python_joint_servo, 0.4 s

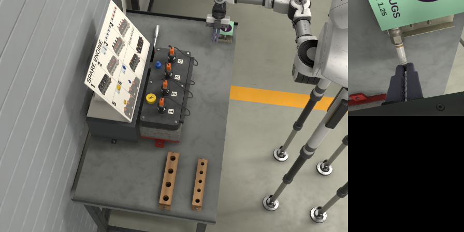R joints 83 84 -97 84 111 -87 80, 661 -281 52, -7 43 -90, -99 -15 0, 4. Torso joints 643. Base. Camera 463 1059 1681, 14 -46 -87, -96 -29 0
arm.servo_j([1.449, 1.467, -1.688, 1.459, 1.931, -1.512, 1.395])
arm.gripper.move(0.004)
torso.move(0.643)
base.move(0.000, 0.000, 0.000)

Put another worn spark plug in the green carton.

arm.servo_j([1.457, 1.481, -1.702, 1.506, 1.877, -1.475, 1.430])
arm.gripper.move(0.000)
